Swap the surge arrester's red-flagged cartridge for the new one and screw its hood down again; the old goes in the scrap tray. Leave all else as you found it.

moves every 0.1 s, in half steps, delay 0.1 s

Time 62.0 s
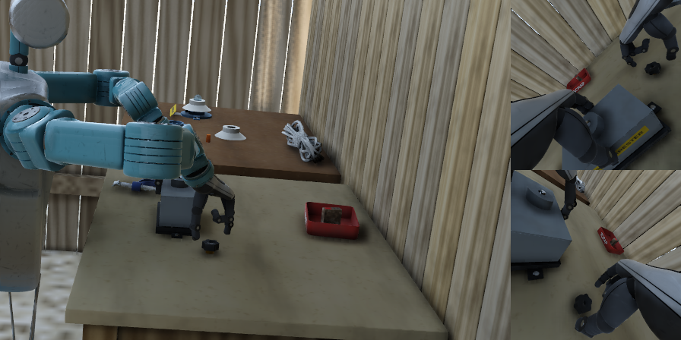C515 R492646671501600500577500564043t515507624i515587625m506543574e466584583 L470639715501600501400501491075t515498625i521408626m504407626e417596781

L500510500
L500510500
L500508500
hold
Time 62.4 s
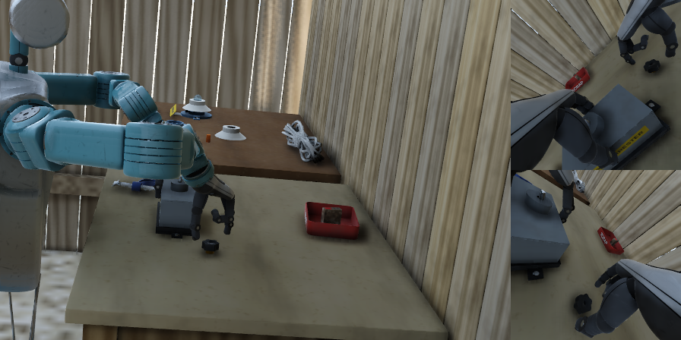C515 R492646671501600500577500564043t515507624i515587625m506543574e466584583 L470642715501600501400501491075t515497625i521408626m504407626e417598781

hold
R500516500t500504500i500494500 L500502500500502500500t502477499i499514500m500508499
R498532501t500509500i500489500 Lt500495500i500503500m500502500
R498534501t500512500i500487500 Lt500501500i500499500m500499500
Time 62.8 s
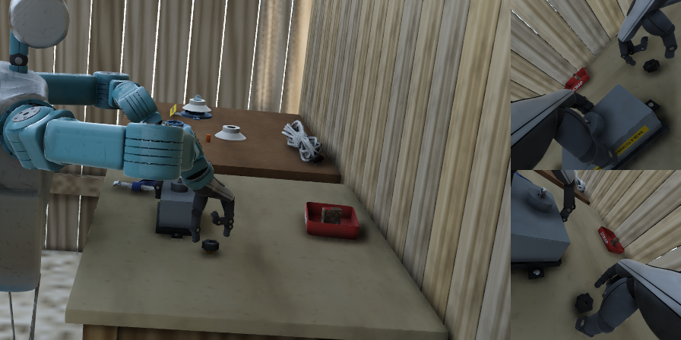C515 R491648671501600500577500564040t515509624i515584625m506543574e466585583 L470642715501600501400501491076t516498625i521408626m504407626e417598781

R498526499501500502500t500511500i500488500 Lt500501500i500499500m500499500
R500516500t500509500i500489500 Lt500501500i500498500m500498500
R500506500500500500500t500508500i500489500 L500496500t500502500i500498500m500498500
Rt500509500i500489500 L500478500t500507500i500493500m500493500
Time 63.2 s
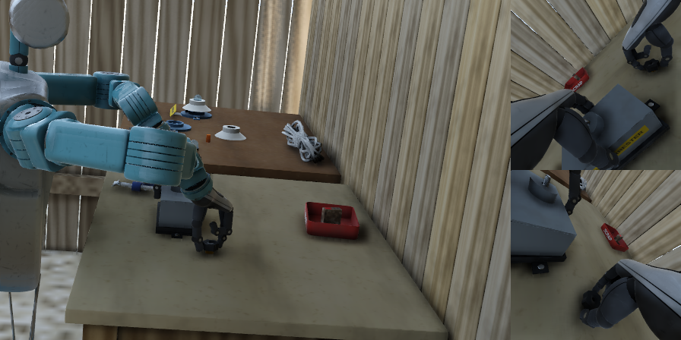C515 R491653671500600500577500564019t515521624i515569625m506543574e467587584 L470642715501600501400501491081t515500624i521405625m504405626e417598781

Rt500500499i500499500 L497456503t500512499i500490499m500489500
Rt501505498i501496498m500500499 L487434517
Rt501509498i502492497m500500497 L474424537e472454534
Rt501511498i502490497 L459426560499500502500
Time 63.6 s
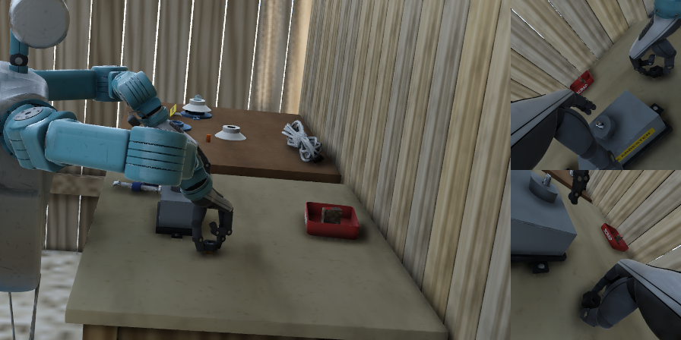C515 R491653671500600500577500564018t515522624i515567625m506543574e467587584 L468631718501600501400501491096t515512623i521395624m504394626e416594782

Rt501512498i502489497m500500497 L448436573
Rm500500497 L444444580
Rm500500497 L443448582
Rm500500497 L441450584
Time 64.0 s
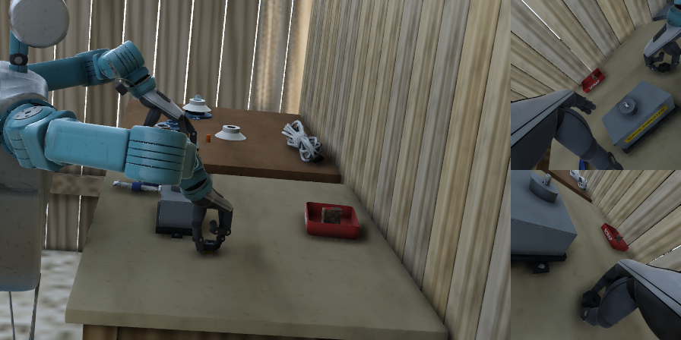C515 R491653671500600500577500564017t515523624i516566625m507543569e467587584 L457618733501600501400501492096t515513623i521395624m504394626e405587794

L440454586499498502500
Rm500500497 L440456586e402486551
L439456583
Rm500500497 L441458582
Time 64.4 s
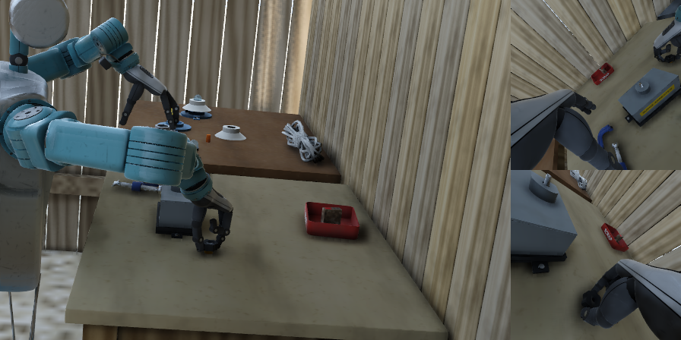C515 R491653671500600500577500564017t515523624i516566625m507543566e467587584 L444608751500600500400500491096t515513623i521395624m504394626e385585806

L444462578
L454470564499500502500
Rm500501499 L467480547
L485490525
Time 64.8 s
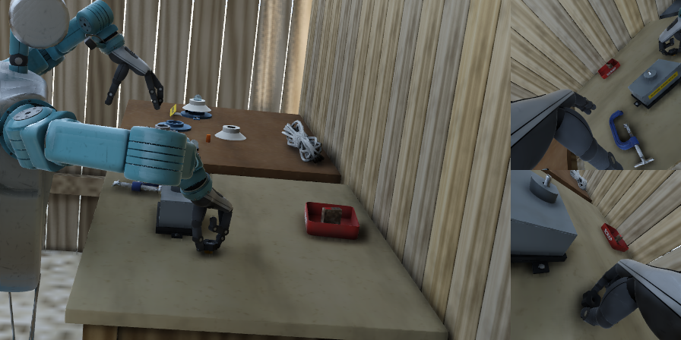C515 R491653671500600500577500564017t515523624i516566625m507543564e467587584 L433601766500600500400500491096t515513623i521395624m504394626e366585812

L496496507
hold
hold
R499480502
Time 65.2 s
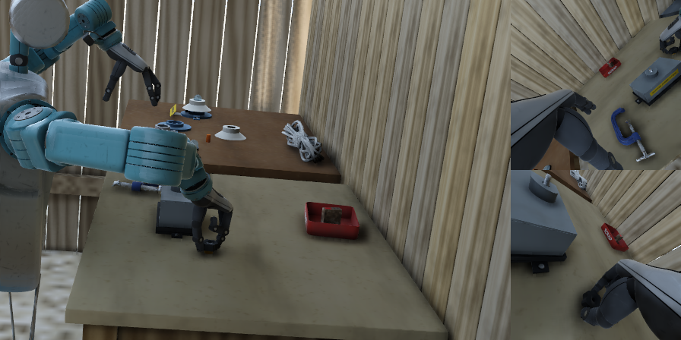C515 R491653671500600500577500564017t515523624i516566625m507544563e467587584 L432600768500600500400500491096t515513623i521395624m504394626e363585813

R498460506
R490442524
R481436542e517452538
R472434561e525440556
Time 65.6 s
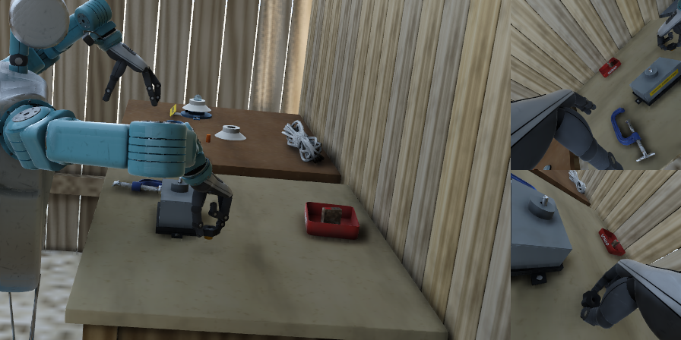C515 R490644674500600500577500564017t515523624i516566625m507544563e468584585 L432600768500600500400500491096t515513623i521395624m504394626e363585813

R467436570e527444569
R463440577e527448579
R463446579e518442588
R462452581
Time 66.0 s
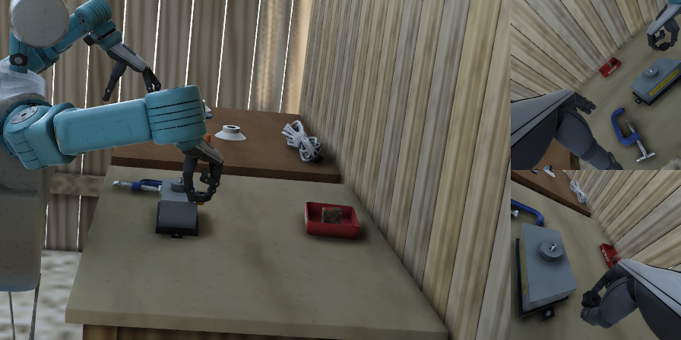C515 R482631689500600500577500564017t515523624i516566625m507544563e473572599 L432600768500600500400500491096t515513623i521395624m504394626e363585813

R462454583
R459462584
R462472581
R470492567t502511498i500489498m500501499
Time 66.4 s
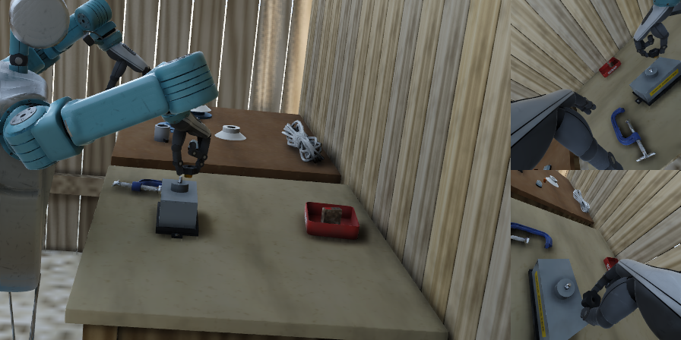C515 R474622707500600499577500564017t515523624i516566625m507544563e475561619 L432600768500600500400500491096t515513623i521395624m504394626e363585813

R478508546
R488518524e500498531
R496520507 L500500500
R500514500
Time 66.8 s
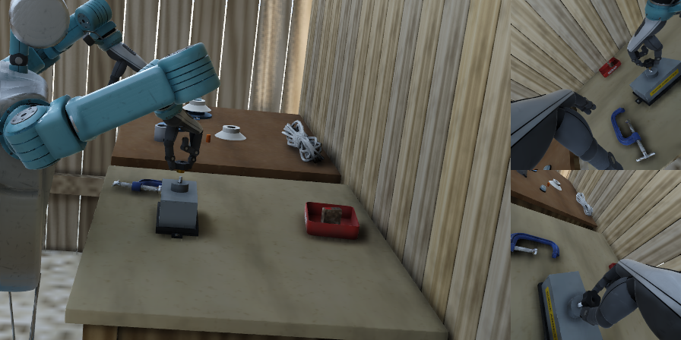C515 R470624715500600499577500564018t516523624i515567626m507545562e475559631 L432600768500600500400500491096t515513623i521395624m504394626e363585813

hold
hold
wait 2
R501502502
R503504503501500498500
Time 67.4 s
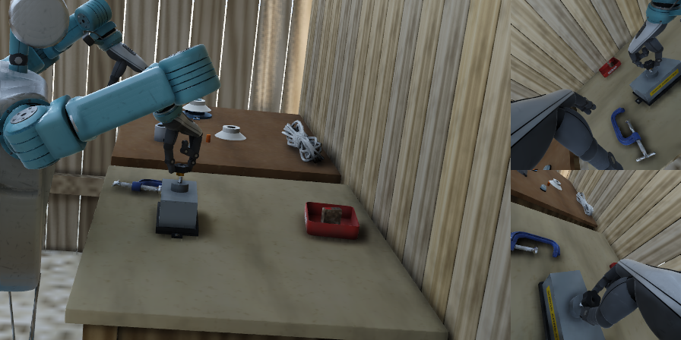C515 R470625715500600500577500564018t516523624i515566626m507545562e475560632 L432600768500600500400500491096t515513623i521395624m504394626e363585813

R501506502
R499508502t499511498i502489497
R500510500
R500510500
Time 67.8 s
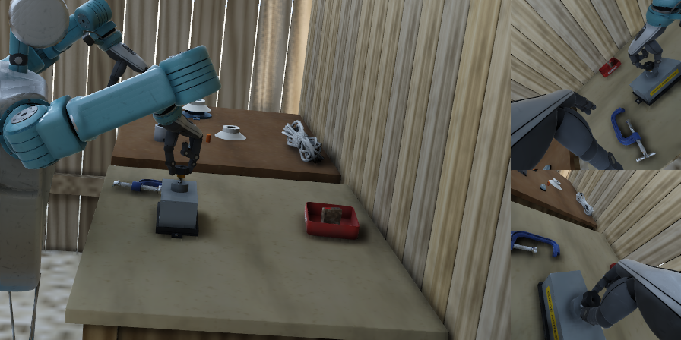C515 R470627716501600500577499564018t516523624i515566625m507545562e475560632 L432600768500600500400500491096t515513623i521395624m504394626e363585813

R500510500
R500508500
R500506500
hold
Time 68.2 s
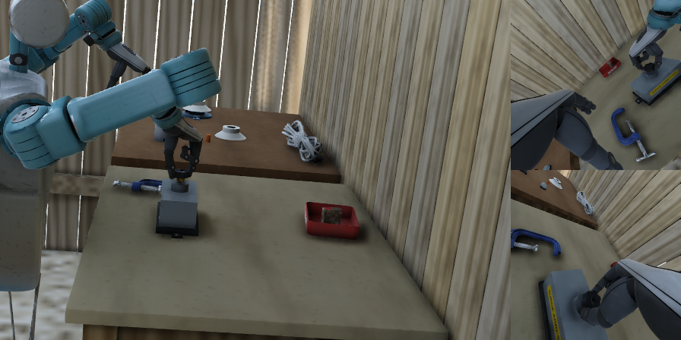C515 R470629716501600500577499564018t515522624i515566625m507545562e476561633 L432600768500600500400500491096t515513623i521395624m504394626e363585813

hold
R501502498498542499500
R501502498498586501500e475470580
R501502498500604500500
R501502498500606500500
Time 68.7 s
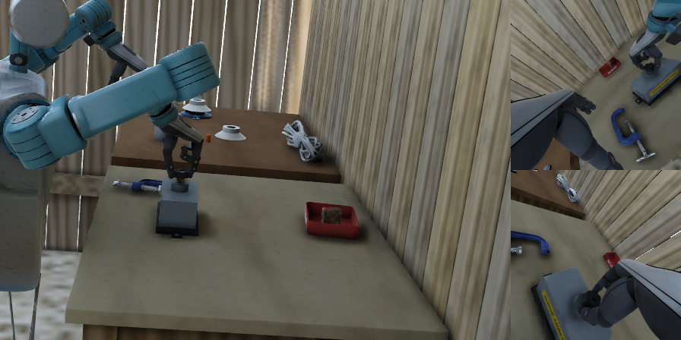C515 R470629716500600499592500538018t515523624i515566625m507545562e474559641 L432600768500600500400500491096t515513623i521395624m504394626e363585813

R499500496500604500500
R499500498498604499500
R499502498498604499500
R497502497500598500500e478516558
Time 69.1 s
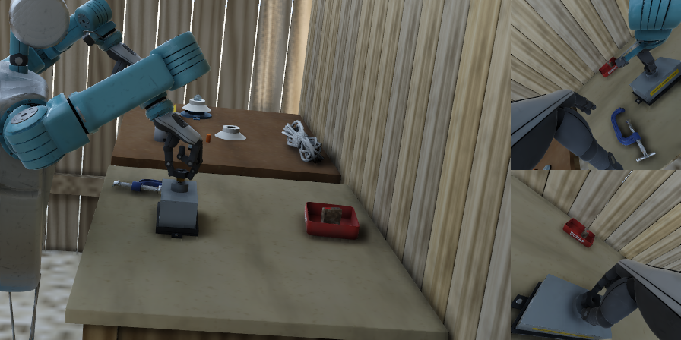C515 R471629715500600499593500463018t515523624i515566625m507545562e468558659 L432600768500600500400500491096t515513623i521395624m504394626e363585813

R497500497500562500500
R498500499t502511498
R498502499500502500500
hold
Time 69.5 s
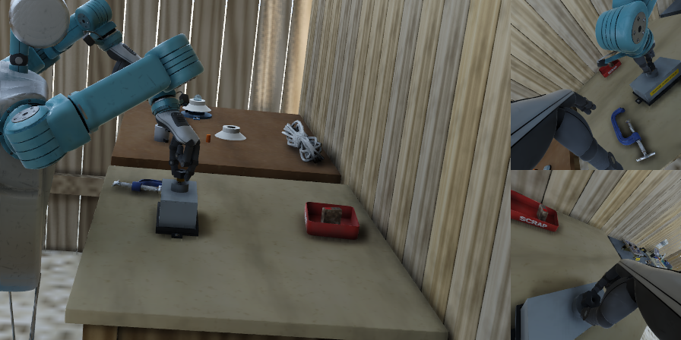C515 R470629715499600499566500425018t515523624i515566625m507545562e465560667 L432600768500600500400500491096t515513623i521395624m504394626e363585813

Rt501509499i501492498
R500502500500500500500t500503499i500497499
Rt500499500i500501500
Rt500499500i500501500
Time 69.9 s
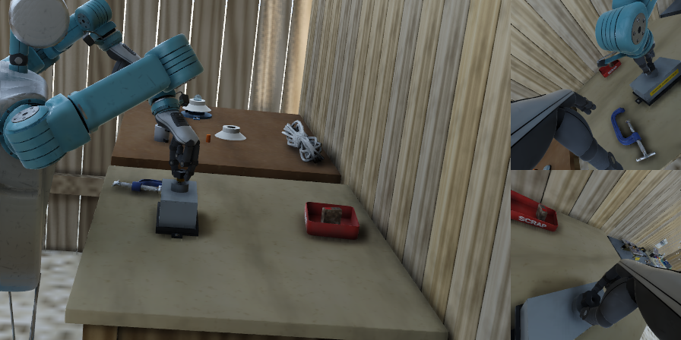C515 R470629715500600499565499424019t516522624i515567625m507545562e465560667 L432600768500600500400500491096t515513623i521395624m504394626e363585813

R500500500t500498500i500502500
R499498502t499498500i500502500
R499496510502498499500t499495500i500507500m500499502
R503498536t500497500m500499506e499522520
R503498552t500499500e499542537
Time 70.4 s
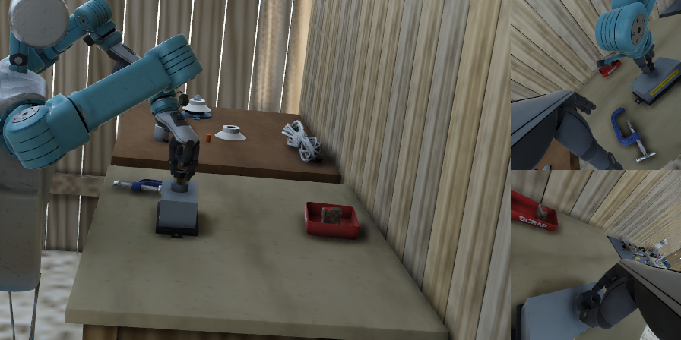C515 R470629715500600499566500425024t515519624i515571625m507545563e465560667 L432600768500600500400500491096t515513623i521395624m504394626e363585813

R492502523t500501500m500500506e506532516
R476502479m500500506e507492483
R459500460e501476480
R450500462i498494499m500500504e496474484
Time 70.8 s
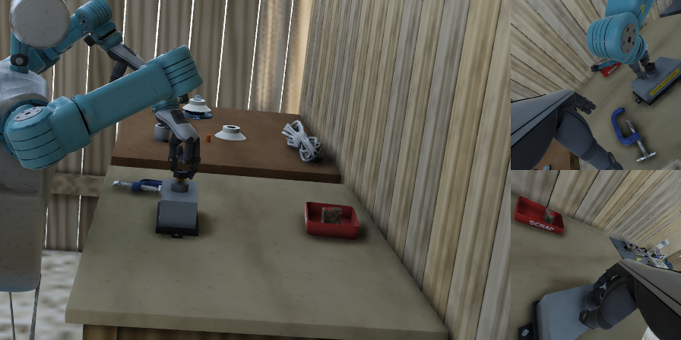C515 R469628720501600500566500425029t515518624i517580626m507544571e465565670 L432600768500600500400500491096t515513623i521395624m504394626e363585813

R489500456i499491499e503468464
R538500444i500492499e515470444
R550500474i500499500
R541500519i500501501
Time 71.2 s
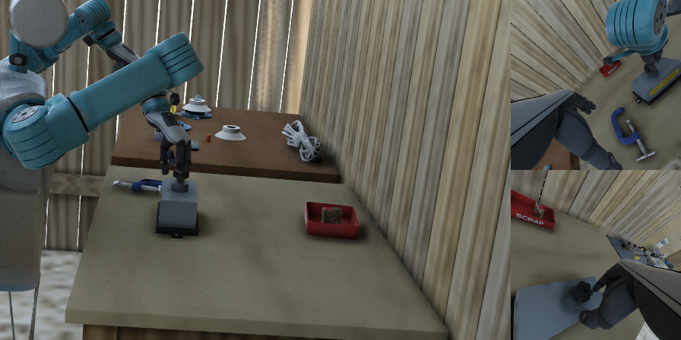C515 R467628710501600500566500425025t515518624i515574625m507544574e466559663 L432600768500600500400500491096t515513623i521395624m504394626e363585813

R544500538i500502501
R548500537t507505500
R511502544t508509500e489524541
R463502554t505508500e486538554
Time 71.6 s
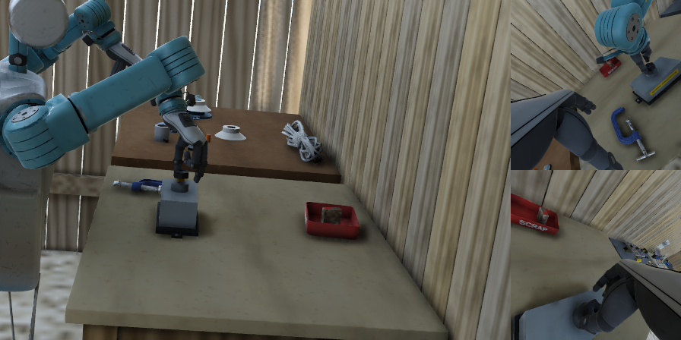C515 R476628715500600500566500425031t513513625i515575626m507544574e466562665 L432600768500600500400500491096t515513623i521395624m504394626e363585813

R448500526t501501500e502534523
R459500481t499499500e509502488
R459500460t498498500e499472479
R450500462i498495499e491468487
